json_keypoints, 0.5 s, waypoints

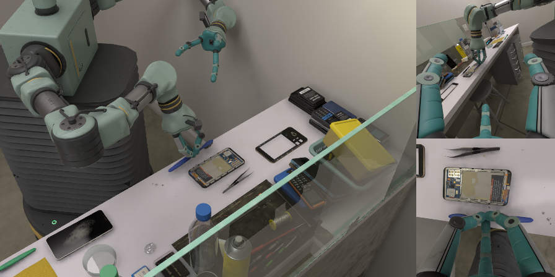R 480 -276 39, 35 -14 -92, -89 -35 -29, 1, tips 0 -7 146, 7 2 147, -9 6 146. L 474 56 122, -20 -98 -7, -98 19 8, 142, tips 0 82 147, 71 -41 147, -71 -41 147. Camera 597 -1095 905, -6 71 -70, 100 10 1
{"right": {"points": [437.7, -259.9, 149.8, 489.7, -272.6, 41.9, 470.8, -280.0, 35.8], "thumb": [0.0, -7.4, 146.5], "index": [6.9, 2.2, 146.6], "middle": [-9.4, 5.9, 146.1]}, "left": {"points": [498.2, 173.7, 130.2, 394.9, 72.3, 128.1, 553.4, 40.7, 115.3], "thumb": [0.0, 82.0, 146.6], "index": [71.1, -41.1, 146.5], "middle": [-71.1, -41.1, 146.5]}}

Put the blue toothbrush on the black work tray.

{"right": {"points": [467.9, -295.2, 175.8, 519.6, -309.6, 68.1, 501.7, -316.3, 62.2], "thumb": [0.0, -1.8, 143.5], "index": [-1.2, -0.3, 142.4], "middle": [-3.8, 2.3, 143.4]}, "left": {"points": [498.3, 173.6, 130.1, 395.1, 72.1, 128.0, 553.5, 40.6, 115.2]}}
